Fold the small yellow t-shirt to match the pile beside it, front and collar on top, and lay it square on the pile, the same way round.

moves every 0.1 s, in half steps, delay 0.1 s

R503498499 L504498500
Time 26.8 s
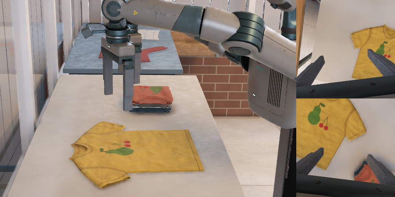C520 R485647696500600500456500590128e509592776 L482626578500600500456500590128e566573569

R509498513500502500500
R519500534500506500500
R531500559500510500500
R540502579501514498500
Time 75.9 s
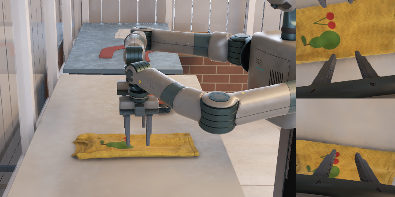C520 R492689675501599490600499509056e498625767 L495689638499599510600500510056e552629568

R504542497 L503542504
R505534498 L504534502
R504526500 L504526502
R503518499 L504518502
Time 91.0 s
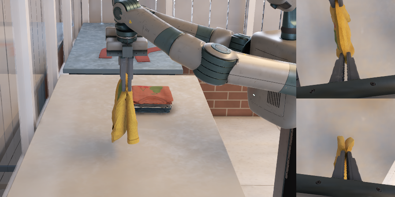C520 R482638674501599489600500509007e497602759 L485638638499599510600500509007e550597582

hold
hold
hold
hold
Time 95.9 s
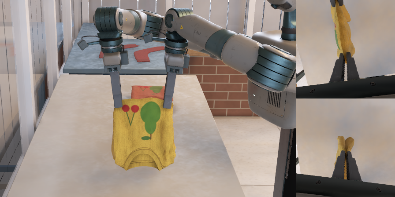C520 R481639603510599500497500600006e502592681 L518640604489599500497500600007e580587541

R502498501500498500500
hold
hold
R503498504
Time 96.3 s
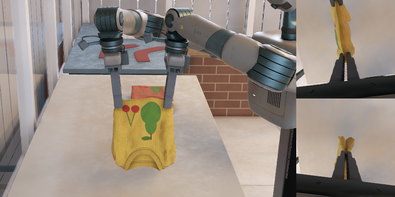C520 R481639603510599500497500600006e502592681 L518640604489599500497500600007e580587541

hold
L501498503500498500500
L500498504
hold
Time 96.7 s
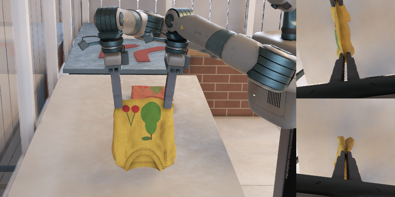C520 R481639603510599500496500600006e502592681 L518640604489599500497500600007e580587541

hold
L501498503
hold
hold
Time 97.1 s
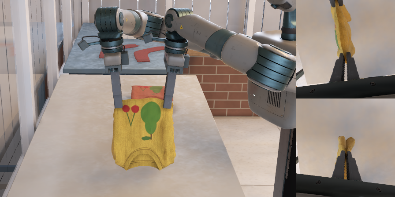C520 R481639603510599500496500600006e502592681 L518640604490599500496500600007e579587542

hold
B499498500
B496493500
B491485500
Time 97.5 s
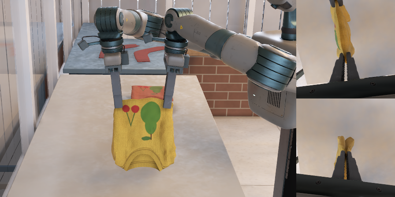C520 R481639603510599500496500600006e502592681 L517640605489599500496500600007e579587542

B486478500
R502496510 B482471500
B478464500
B474458501
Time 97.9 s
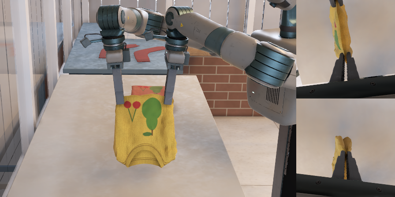C520 R482639616510599500496500600006e503592697 L519639618489599500496500600007e580587557

B471454501
B469450500
B467447500
B466444500
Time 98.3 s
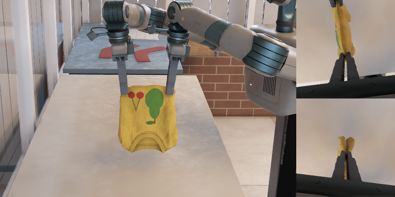C520 R485639637510599501496500600006e505592715 L521640638489599500496500600007e583587576

B465442500
B464441501
B464441501
B464442500
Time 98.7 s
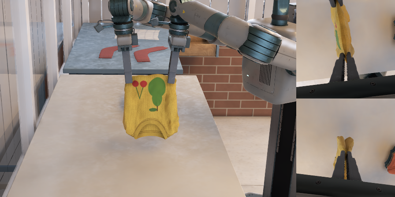C520 R487640666510599500496500600006e508592744 L524640668490599500496500600007e586587605

B466444500
B468448500
B470452500
B472456500
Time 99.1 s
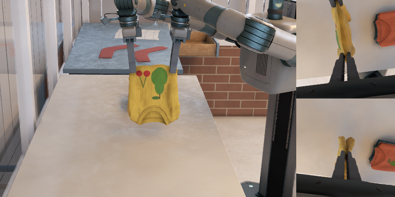C520 R490639695510599500496500600006e511592773 L526639697489599499496500600007e588587634

B476461501
B480467501
B484473500
B488480500
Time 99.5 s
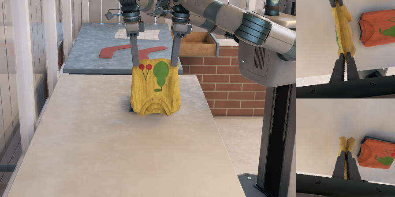C520 R492639716510599500496500600006e513592793 L528639718489599499496500600007e590587654

B492488500
B497495500
hold
hold
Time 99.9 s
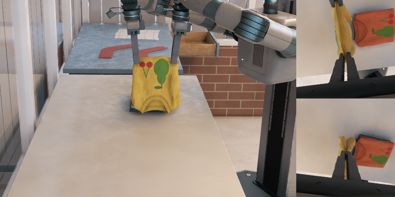C520 R492639723510599500496500600006e513592800 L529639725490599499496500600007e591587661

hold
hold
hold
hold
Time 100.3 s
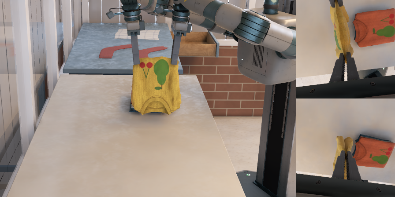C520 R492640722510599501496500600006e513592800 L529640724490599500496500600007e591587661

hold
hold
hold
hold
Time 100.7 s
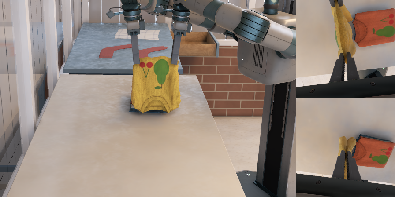C520 R492640722510599500496500600006e513592800 L529640724490599500496500600007e591587661

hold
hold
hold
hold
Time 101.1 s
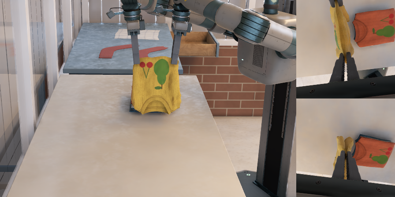C520 R492639722510599500496500600006e513592800 L529640724490599500496500600007e591587661

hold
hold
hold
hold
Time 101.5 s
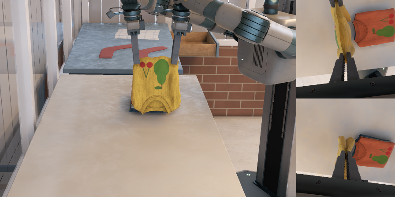C520 R492639722510599500496500600006e513592800 L529640724490599500496500600007e591587661

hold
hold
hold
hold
